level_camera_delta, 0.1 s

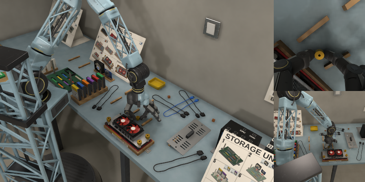R 9 957 1024, 0 100 0, 100 0 7, 18, tips 0 -22 176, 30 109 169, 0 19 178, -30 110 168. Base. Camera 983, 0 61 79, 100 0 0

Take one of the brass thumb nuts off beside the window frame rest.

R500499500500500500502t500499500i500499501m500501500r500498501
